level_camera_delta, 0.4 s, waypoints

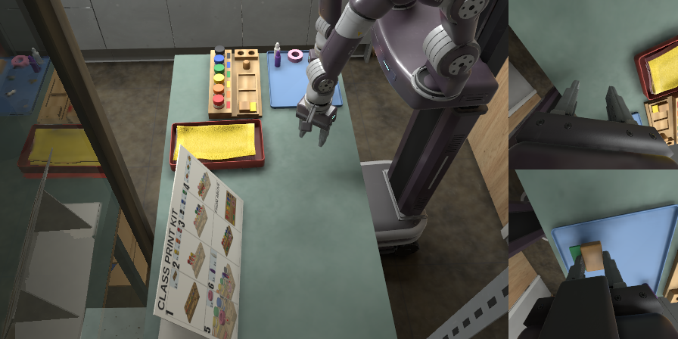R 224 1055 1128, 0 100 0, -100 0 -3, 36. L 162 950 798, 1 100 0, -84 1 55, 50. Base. Camera 1120, 0 81 58, 100 0 0

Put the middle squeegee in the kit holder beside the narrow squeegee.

R337484488500500500493 L500500500 B500500500
